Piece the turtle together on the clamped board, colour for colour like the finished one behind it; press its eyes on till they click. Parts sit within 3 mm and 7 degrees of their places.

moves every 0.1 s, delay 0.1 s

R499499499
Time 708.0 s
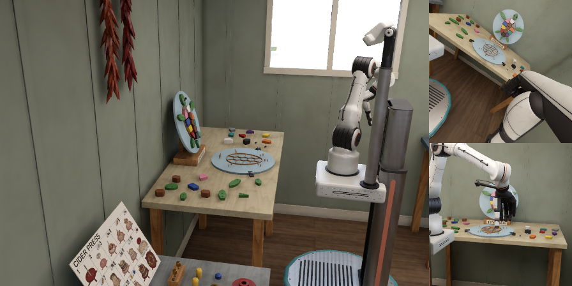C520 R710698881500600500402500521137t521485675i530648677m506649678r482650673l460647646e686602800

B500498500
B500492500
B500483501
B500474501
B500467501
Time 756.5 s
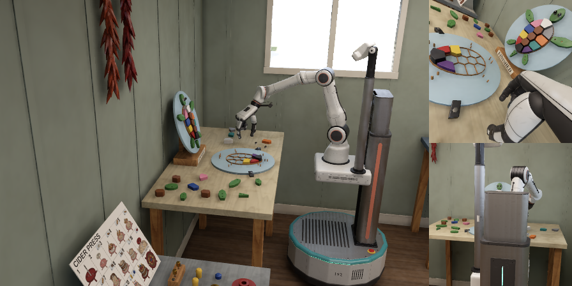C520 R550736934501600499411500455045t522521676i521612678m509562605r486557594l470556584e664637911

R489499559501511501500
R489499559501511501500
R489500559502511500500
R489500558502511500500
R489500558501511501500
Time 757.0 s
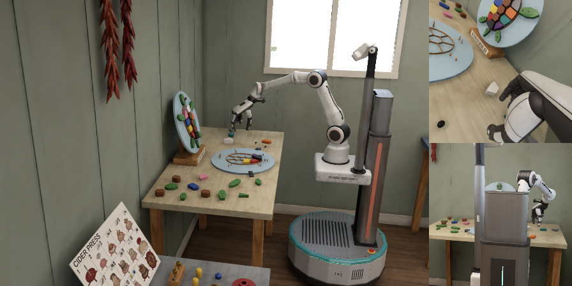C520 R544736963501600499404501473045t522521676i521612678m509562605r486557594l470556584e657642921

R489499558501511501500
R489500559502512501500
R489501557502511501500
R490504552501510501500
R491508544501509501500
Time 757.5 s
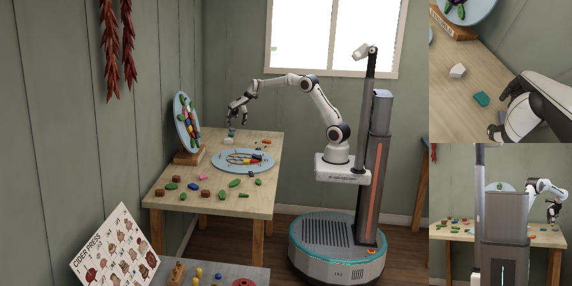C520 R538737997501600498400501495045t522521676i521612678m509562605r486557594l470556584e646656938

R494512529502506501500
R496514516502503501500
R498508505
hold
hold
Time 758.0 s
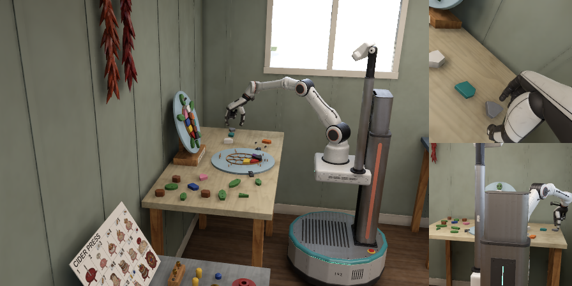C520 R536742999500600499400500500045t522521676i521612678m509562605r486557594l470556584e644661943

hold
hold
R500499499
R497502499t500506500i500495500
R493507498500499500500
R492511497i500495500
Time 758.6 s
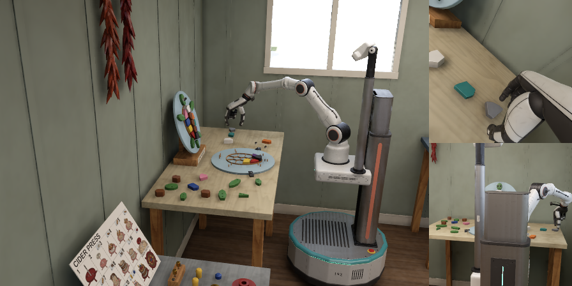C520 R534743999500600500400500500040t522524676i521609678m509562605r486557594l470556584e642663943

R494513498500499500500t500502500i500497500
R497512499t500508499i501492499m500500497r500500497l500500498
R500511499t500501500i500498500m500500501r499500500l500499500
R501508499i500501500m500500501r500500501l500500501
hold
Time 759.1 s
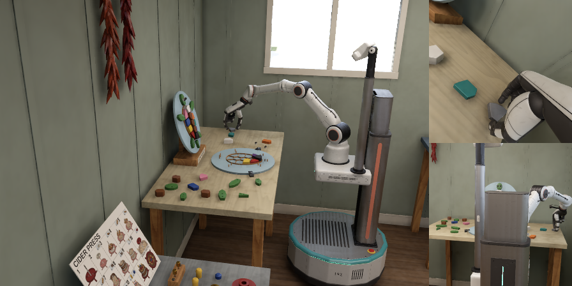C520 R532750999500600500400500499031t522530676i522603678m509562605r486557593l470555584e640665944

hold
hold
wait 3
R501498498
hold
hold
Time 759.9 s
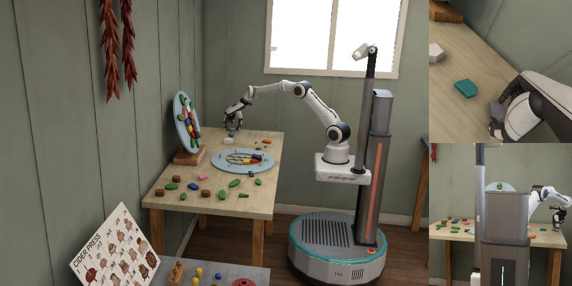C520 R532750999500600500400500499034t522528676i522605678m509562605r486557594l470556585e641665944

hold
Rt500502500i500498500
Rt500508500i500492500
Rt499511500i499489500
Rt499500500i500499500
Rt500505499i500495499m500500498r500500498l500500498
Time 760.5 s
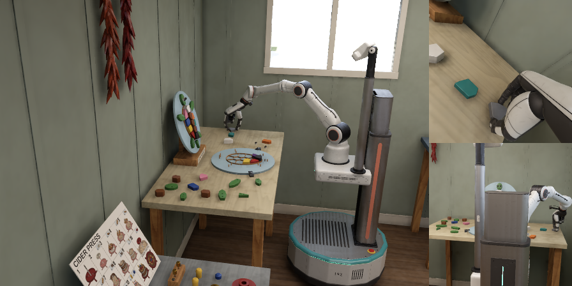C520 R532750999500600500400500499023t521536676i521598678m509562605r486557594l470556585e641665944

Rt501511497i501488497m500499495r500500496l501500496
R500497499t502518496i502483496r500500496l501501496
R501489499t501516497m500500495r500500496l501501496
R501480499m500500495r500500496l501501496
R501473499m500500496r500500496
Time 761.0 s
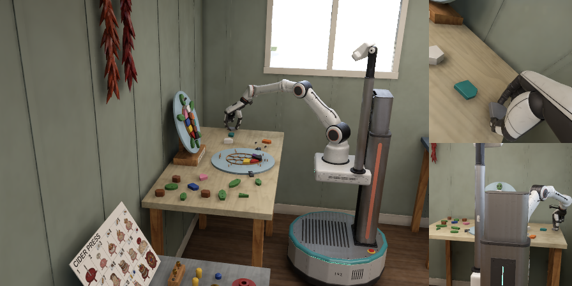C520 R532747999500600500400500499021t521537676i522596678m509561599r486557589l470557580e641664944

R501473495500501500500m500500496r500501496l500501497
R500476481500505500500m500500496r499501496l500501497
R500480467500509500500m500500496r499501496l500501497
R500487454501512499500i502484496m500501496r499501496l500501497
R500493446501514499500
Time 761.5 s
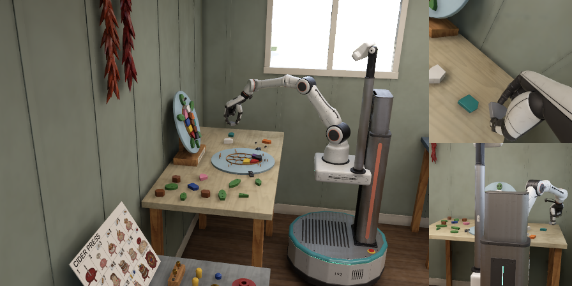C520 R532735992500600500401500512021t521537676i522596678m509562591r486558582l469558574e647653932

R500498442500515500500m500502498r500502498l500501498
R500499441500515500500
R500499444500515499500
R500499448500514499500r500502499
R500500448500514500500
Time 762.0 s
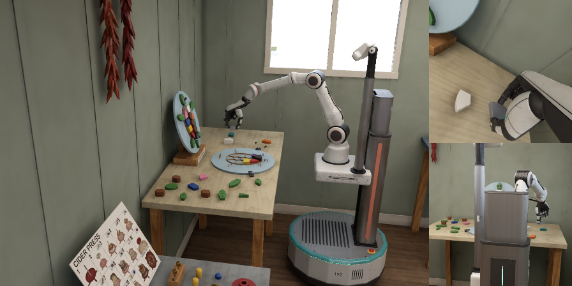C520 R532735962500600500408500539022t521537676i522596678m509564589r486560580l469559572e655641914

R500499449500514500500
R500499448500514499500
R500499446500515499500
R500500442499516499500
R500500440499517499500
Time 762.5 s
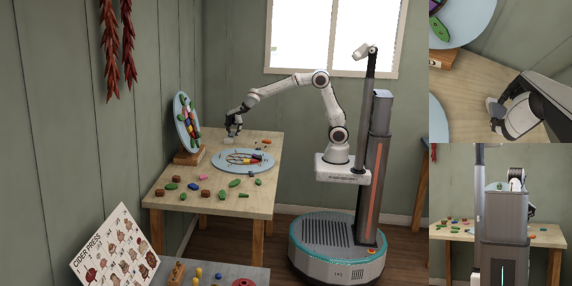C520 R532735936499600500421499561022t521537676i522596678m509564589r486561579l469559572e659639904

R500500440500517499500
R500500439500517499500
R500500440499516499500
R500501440499516499500
R501502442499516499500
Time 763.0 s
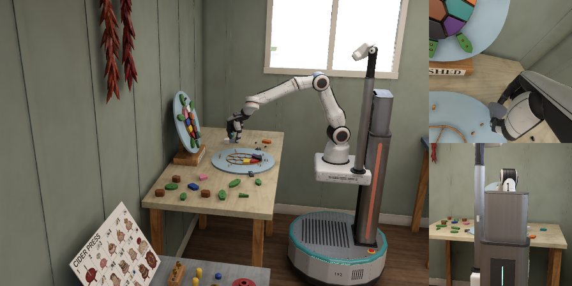C520 R532735900499600501446498584022t521537676i522596678m509564589r486561579l469559572e653641891

R501505446499515499500
R501509454499513499500
R501513469499509498500
R501514484499505498500
R501509494498502499500
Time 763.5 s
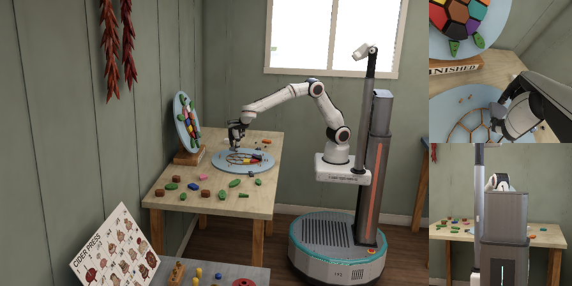C520 R532739879499600502464498593022t521537676i522596678m509564589r486561579l469559572e644647882

hold
hold
hold
hold
R501499502
hold
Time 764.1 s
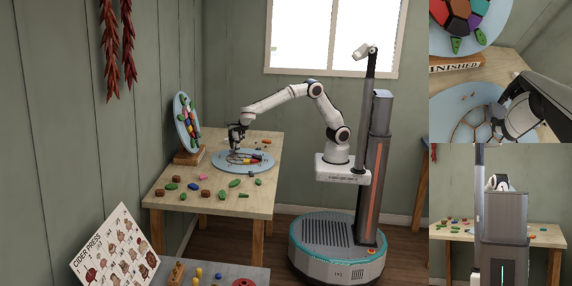C520 R532741878500600500464500593022t521537676i522596678m509564589r486561579l469559572e643648881

hold
R501500501
R501502500500501500500
R502505499
R502507499
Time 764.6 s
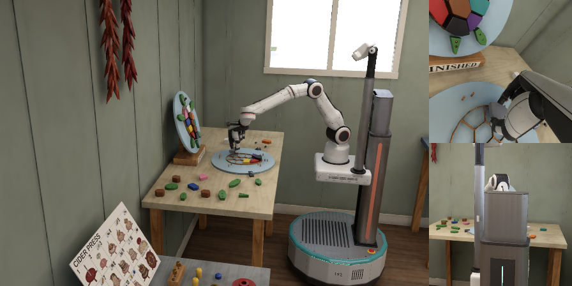C520 R532742878500600500465500594022t521537676i522596678m509564589r486561579l469559572e642649881

R501507500
R501507501
R501507501
R501504501
hold
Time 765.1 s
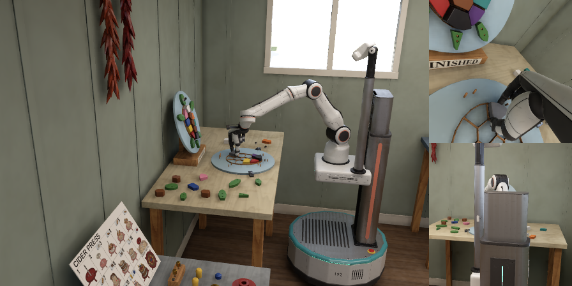C520 R532746878500600500465500594022t521537676i522596678m509564589r486561579l469559572e641649880

hold
hold
R501499500
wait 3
R501499500t501508498i501492498
R501500500t500499500i500499500
Ri500501500
R501498501t500499500i500501500
